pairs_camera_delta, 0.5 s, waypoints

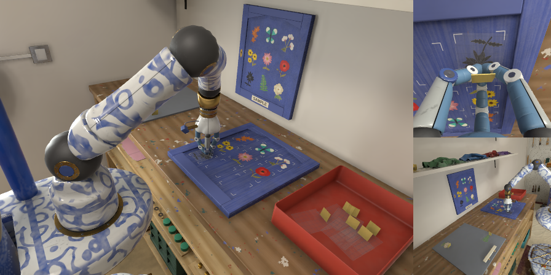R 0 46 980, -4 84 54, -3 -55 84, 0, tips 0 -6 145, 5 2 146, -8 4 146. Base. Camera 593, 3 -85 -53

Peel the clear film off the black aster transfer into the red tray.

position x=-1 y=+1 z=+3 rotation rx=-5.7 ry=-6.5 rz=+3.6 grip=+19 thumb thumb_x=+0 thumb_y=+16 thumb_z=-10 index index_x=-25 index_y=-13 index_z=-20 middle middle_x=+26 middle_y=-13 middle_z=-20 | base forward=+0 left=-1 turn_left=+0.0
